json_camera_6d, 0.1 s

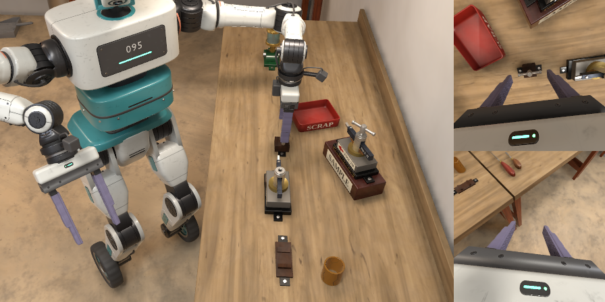R -279 166 993, 35 91 22, -80 41 -44, 75. L 171 -72 1382, -1 73 69, -5 68 -73, 95. Base. Camera 979, 1 -73 -69
{"right": {"position": [-0.279, 0.166, 0.993], "rotation": [0.495, 0.018, -0.869, -0.795, 0.413, -0.444], "gripper": 0.075}, "left": {"position": [0.171, -0.072, 1.382], "rotation": [0.999, 0.040, -0.030, -0.050, 0.685, -0.727], "gripper": 0.095}, "base": [0.000, 0.000, 0.000]}

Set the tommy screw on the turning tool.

{"right": {"position": [-0.279, 0.166, 0.993], "rotation": [0.495, 0.018, -0.869, -0.795, 0.413, -0.444], "gripper": 0.075}, "left": {"position": [0.171, -0.064, 1.390], "rotation": [0.999, 0.041, -0.031, -0.051, 0.685, -0.727], "gripper": 0.095}, "base": [0.000, 0.000, 0.000]}
